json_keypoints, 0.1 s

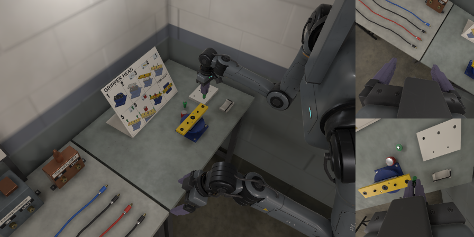R 418 -411 170, 0 0 -100, -49 -87 0, 8. L 400 237 305, 57 0 -82, 0 -100 0, 94. Base. Camera 321 598 1116, 15 -64 -76, -97 -23 0
{"right": {"points": [417.4, -410.1, 290.3, 424.8, -398.3, 170.3, 410.8, -423.0, 170.3]}, "left": {"points": [331.5, 236.8, 404.1, 399.5, 180.0, 305.0, 399.5, 294.0, 305.3]}, "base": [0.0, 0.0, 0.000]}

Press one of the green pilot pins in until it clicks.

{"right": {"points": [415.4, -383.4, 288.9, 417.6, -373.0, 169.0, 413.4, -392.5, 168.9]}, "left": {"points": [331.0, 236.7, 403.8, 399.0, 180.0, 304.7, 399.0, 294.0, 305.1]}, "base": [0.0, 0.1, 0.000]}
